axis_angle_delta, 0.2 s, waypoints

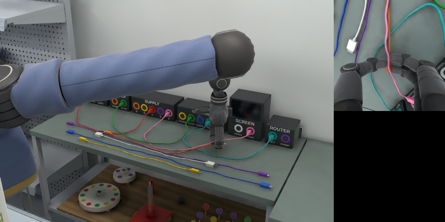R 774 -412 30, 1 0 -100, 78 63 1, 3, tips 0 -14 159, 15 9 160, -15 13 160. Base. Camera -396 -1181 824, 68 60 -42, 65 -76 -2

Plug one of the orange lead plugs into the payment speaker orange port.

position: -0.2 0.2 1.1; rotation: 0.11 0.99 0.11 0.2; gripper: 0.0; thumb: 0.0 2.2 -1.6; index: 0.0 -1.8 -1.1; middle: 0.0 -2.0 -1.1
base: 0.0 0.0 0.0
